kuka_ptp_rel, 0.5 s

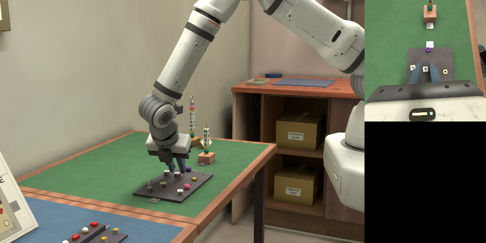R joints -11 48 103 -42 52 -35, 563 -26 37, -11 -56 -82, -98 20 0, 21. Torso joints 572. Base. Camera 358 1130 430, 16 -96 -22, -99 -16 -2

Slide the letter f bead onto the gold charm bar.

PTP_REL {A1 -0.02, A2 0.45, A3 -0.22, A4 0.02, A5 -0.04, A6 0.30}
GRIP(13.8)
